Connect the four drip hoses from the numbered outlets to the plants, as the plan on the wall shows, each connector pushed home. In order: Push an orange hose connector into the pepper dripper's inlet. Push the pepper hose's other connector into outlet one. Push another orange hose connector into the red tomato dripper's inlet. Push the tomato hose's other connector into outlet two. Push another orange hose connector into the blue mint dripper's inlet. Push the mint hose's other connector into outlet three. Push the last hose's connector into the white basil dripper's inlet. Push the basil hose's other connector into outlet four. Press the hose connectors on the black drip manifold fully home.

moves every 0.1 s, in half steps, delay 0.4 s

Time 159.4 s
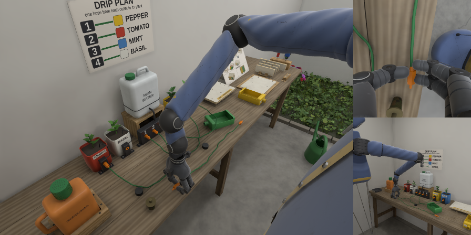C538 R499691376500600500576500434006t500484658i515509660m485514660e558546445

R480392510501530498500t500520487i500482488m500482490e508434507
R478390510501532498500t500521486i500481488
R478392510499532497500
R480392510499532497500t500521487m500482490e510432501
R477392512501532498500e510430501
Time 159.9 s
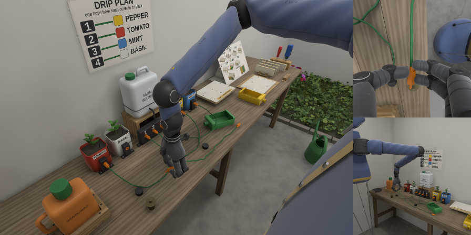C538 R494666379499600500559500419005t500484658i515509660m485514660e561532447

R475394511501534498500e509434499
R475400513501536498500e508444496
R472408514501538498500e509444497
R472422516501538498500e500428487
R471436518501536498500e494408479
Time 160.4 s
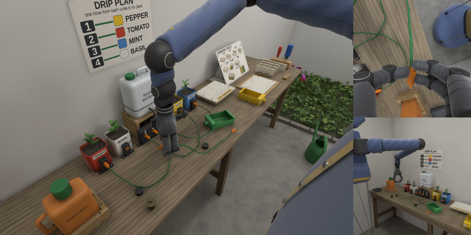C538 R488638383499600500533500405005t500484658i515509660m485514660e563514448

R469452517500536500500e491416476
R467466519500538500500e494454485
R463490524500538500500e489500494
R461514529498536499500e485526499
R458542533500532500500e479542501
